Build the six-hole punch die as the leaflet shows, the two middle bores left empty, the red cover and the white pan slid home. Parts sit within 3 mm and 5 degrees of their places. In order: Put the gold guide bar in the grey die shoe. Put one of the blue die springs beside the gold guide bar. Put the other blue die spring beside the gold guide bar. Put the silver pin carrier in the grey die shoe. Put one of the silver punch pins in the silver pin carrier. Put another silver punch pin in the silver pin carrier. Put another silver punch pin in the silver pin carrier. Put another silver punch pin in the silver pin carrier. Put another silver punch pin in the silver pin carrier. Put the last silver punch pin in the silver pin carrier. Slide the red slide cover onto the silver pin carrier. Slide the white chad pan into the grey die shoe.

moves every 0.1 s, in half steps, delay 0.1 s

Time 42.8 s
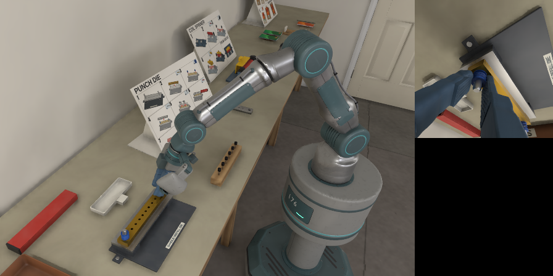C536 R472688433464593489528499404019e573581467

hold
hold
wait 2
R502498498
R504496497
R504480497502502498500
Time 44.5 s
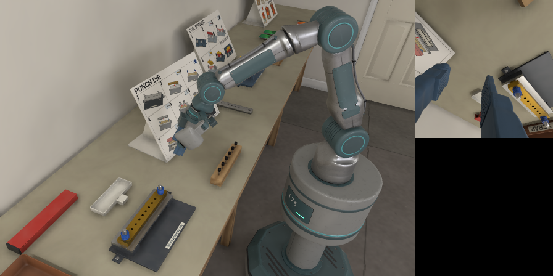C536 R487672468464593494513499401053e592568481

R551514621502518498500
R553514624502518498500
R553512624502518498500
R551512621502520498500
R551512621502520498500
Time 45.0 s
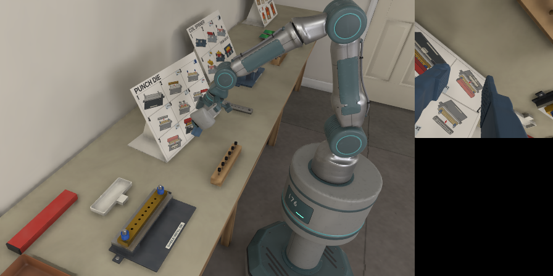C536 R501676500465594500497499400053e601564490

R553512624502520496500
R553512624502520498500
R551514621502518498500
R553514622502518498500
R553514624502518498500
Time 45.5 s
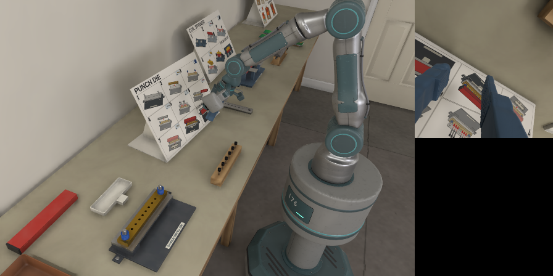C536 R514680533467594506480499402053e605564498

R553512624502516498500
R553512622502516496500
R552514619502514496500
R549512611502512498500
R544510598502510498500
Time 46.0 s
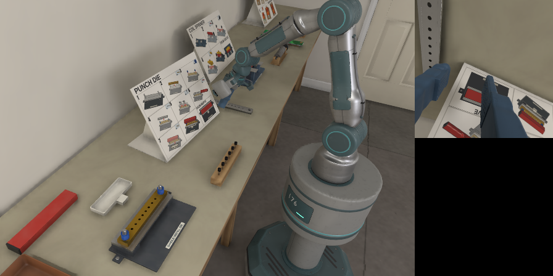C536 R528684565469595510467499406053e605566509

R536508581504508499500
R528508566502506498500
R520504547502504500500
R516502532
R510498515502502500500
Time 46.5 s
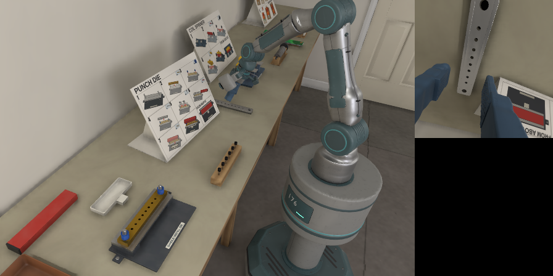C536 R535686583470595512462500408053e604568518

hold
hold
R500498500
R502502500
R502522498
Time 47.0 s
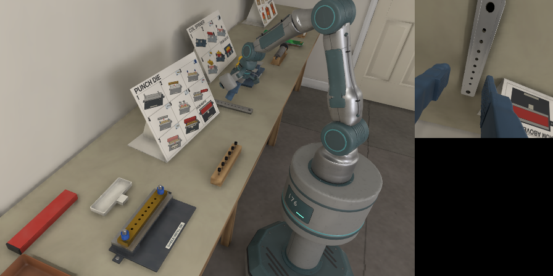C536 R536686585470594513461500408053e604569519

R504542499
R504552500
R504548500
R504536500
R504522502
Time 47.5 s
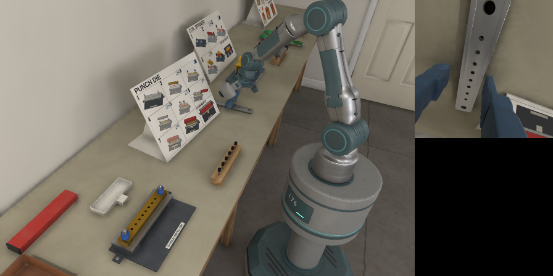C536 R536698585470595513461500408053e600572524

R504508502
hold
R502500500
R502500500500500500460
R502500500500500500460
R502500500500500500460
R502500500500500500460
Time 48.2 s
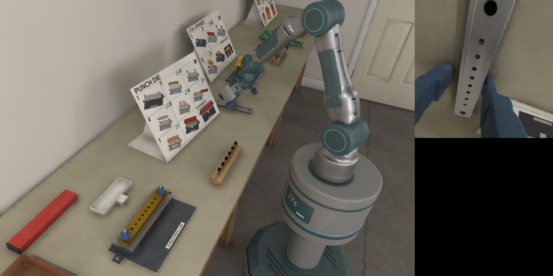C536 R536700585470595513461500408042e599573526

R502500500500500500490
R502500500502500500490
R502500500502500500490
hold
hold
hold
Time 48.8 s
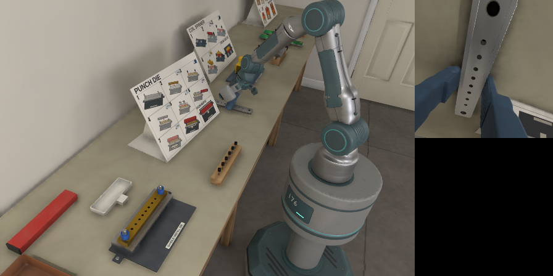C536 R536700586470594513461500408037e599573526

hold
R508478497
R517454490
R533422480
R545404463
R538398440
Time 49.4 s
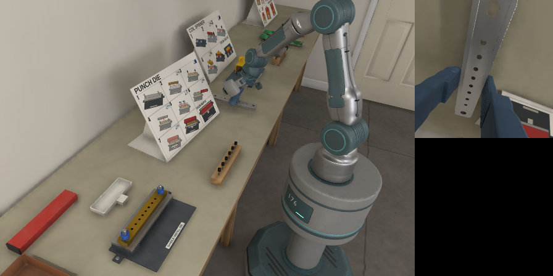C536 R541690582470594513461500408037e605569520

R522406418
R498420401
R479434391
R462450384
R452462381
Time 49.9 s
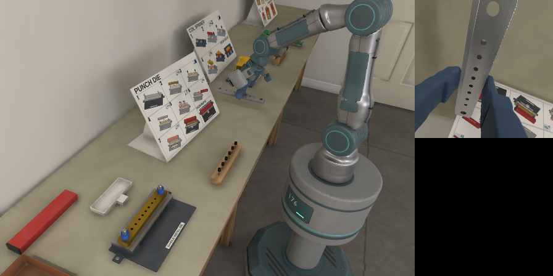C536 R542670558470595514460501408037e621561497

R444472382498494502500
R440480384498488502500
R436486385498480502500
R432488385500472502500
R432492385500464500500
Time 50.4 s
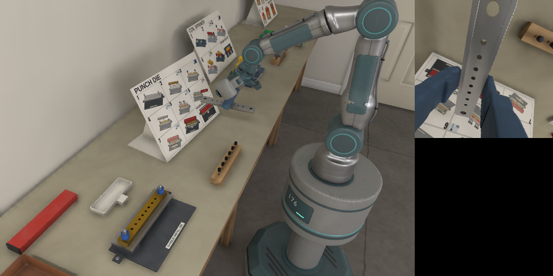C536 R526665527469595511470501404037e624560491

R432494385498460500500
R429494386498456502500
R431494387498454502500
R432496385498452502500
R432496385500450502500
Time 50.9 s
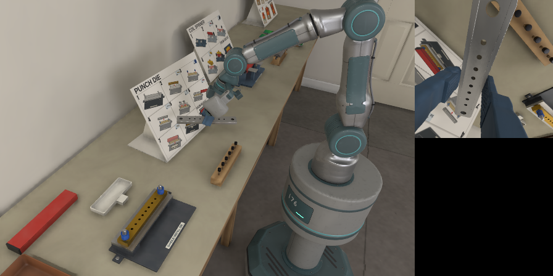C536 R507666497468595498509501400037e613561490

R432498385500448502500
R432498385498448502500
R431500387498450502500
R431502389500450502500
R431506389500450502500
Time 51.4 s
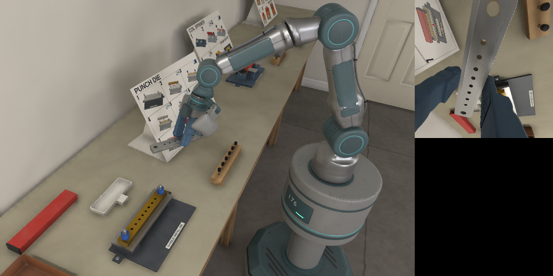C536 R488667466474595483554500416037e594567485

R431510389500452502500
R431514391500456502500
R433518393498460502500
R438518402498466502500
R444518414498474504500
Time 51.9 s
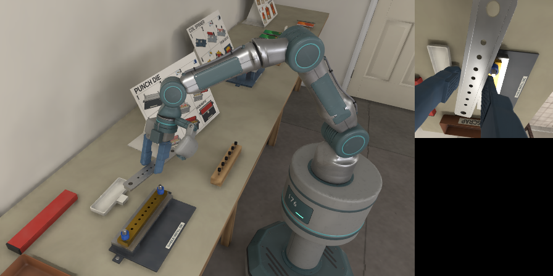C536 R469672438484595473584499445037e571581475

R454512430500480504500
R465508443500486502500
R475504459500490502500
R485504472498494504500
R494498487
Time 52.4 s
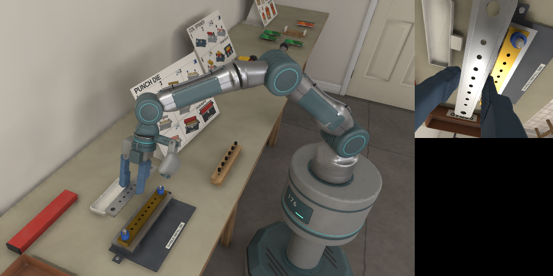C536 R459677422488595471591499459037e557595467

R500494496500500502500
R502492500
hold
R504494499
R520494482
R539494465502500502500
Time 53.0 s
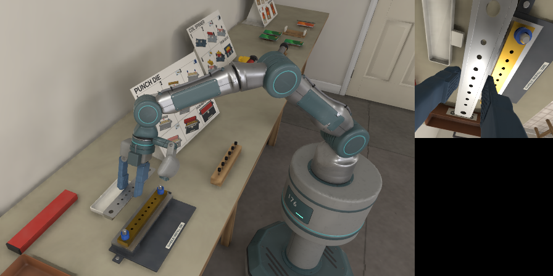C536 R458677421487595470591500459037e556597466

R546494457501498504500
R543496461
R529502475502498502500
R518506486
R509504495
